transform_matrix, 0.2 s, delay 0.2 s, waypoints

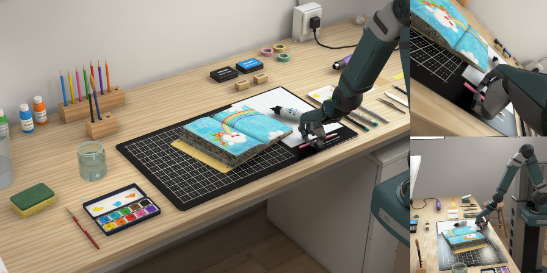R 40 -416 763, 0 0 -100, -9 -100 0, 0, tips 17 35 107, 19 54 108, 6 45 63. Camera 1158 752 1832, -46 -70 -55, -83 56 -2
matrix: 0.996 -0.086 0.000 0.040 -0.086 -0.996 0.000 -0.416 0.000 0.000 -1.000 0.763; gripper: 0.000; thumb: 0.017 0.035 0.107; index: 0.019 0.054 0.108; middle: 0.006 0.045 0.063

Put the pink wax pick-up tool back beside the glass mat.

matrix: 0.996 -0.092 0.007 0.039 -0.092 -0.996 -0.005 -0.415 0.007 0.004 -1.000 0.763; gripper: 0.007; thumb: 0.017 0.031 0.107; index: 0.018 0.063 0.108; middle: 0.006 0.042 0.072
